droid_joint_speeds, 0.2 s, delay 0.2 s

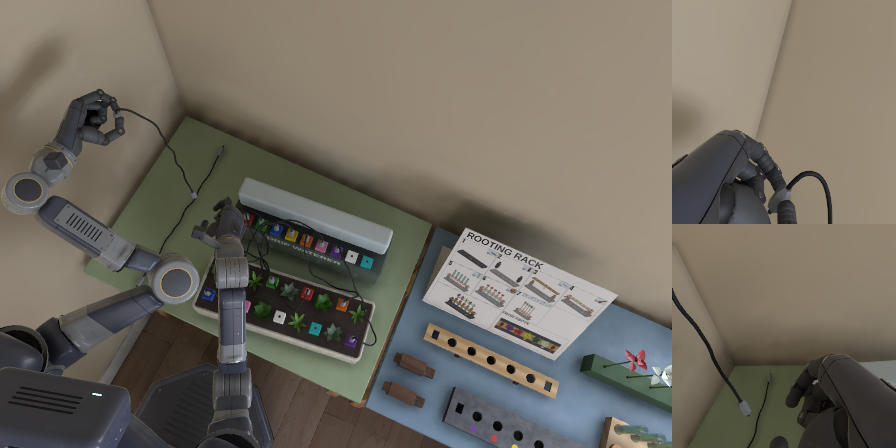R joints -36 34 10 94 6 -70 49, 543 121 273, 8 74 -67, 99 -11 0, 17, tips 17 24 106, 17 69 108, 6 43 74, -10 41 66, -21 39 60. L joints -27 91 53 109 -23 -91 -1, 572 274 582, 74 -50 -45, -66 -65 -37, 2, tips 18 -35 106, 18 -58 107, 6 -45 63, -10 -43 56, -22 -42 50. Torso joints 626. Base. Camera 200 -272 1477, 36 7 -93, 40 -91 8

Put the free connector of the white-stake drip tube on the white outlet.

[0.00, 0.01, 0.00, -0.14, 0.00, 0.13, -0.01, 0.82, 0.000, 0.000, 0.000, 0.000, 0.000, 0.000, 0.000, 0.000, 0.000, 0.000, 0.000, 0.000, 0.000, 0.000, 0.000, 0.00, 0.00, 0.00, 0.00, 0.00, 0.00, 0.00, 1.00, 0.000, 0.000, 0.000, 0.000, 0.000, 0.000, 0.000, 0.000, 0.000, 0.000, 0.000, 0.000, 0.000, 0.000, 0.000, 0.000, 0.000, 0.000, 0.00]
